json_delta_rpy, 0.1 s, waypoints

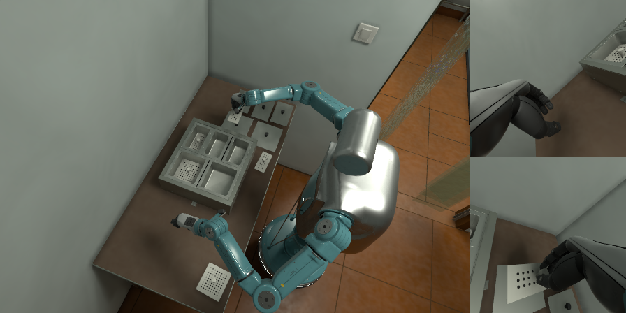R 600 -337 194, 1 0 -100, 75 -66 1, 10, tips 15 32 125, 22 57 125, 4 57 126. L 577 336 207, 21 1 -98, -98 -1 -21, 28, tips 15 -25 125, 21 -68 125, 4 -68 125. Base. Camera 327 658 1426, 12 -50 -86, -93 -35 7

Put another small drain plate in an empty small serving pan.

{"right": {"position": {"x": 9.8, "y": 74.1, "z": 5.2}, "rotation": {"roll": 0.7, "pitch": 0.5, "yaw": 1.1}, "grip": 0.00, "thumb": {"thumb_x": 0.9, "thumb_y": 8.9, "thumb_z": -2.1}, "index": {"index_x": -0.7, "index_y": -6.9, "index_z": -2.5}, "middle": {"middle_x": 0.1, "middle_y": -2.2, "middle_z": -0.8}}, "left": {"position": {"x": -0.3, "y": -0.7, "z": 0.3}, "rotation": {"roll": 0.2, "pitch": 0.4, "yaw": 0.0}, "thumb": {"thumb_x": 0.2, "thumb_y": 0.3, "thumb_z": -0.8}, "index": {"index_x": 0.9, "index_y": -0.8, "index_z": 0.0}, "middle": {"middle_x": 0.0, "middle_y": -0.1, "middle_z": 0.0}}, "base": {"forward": 0.1, "left": -0.1, "turn_left": 0.0}}
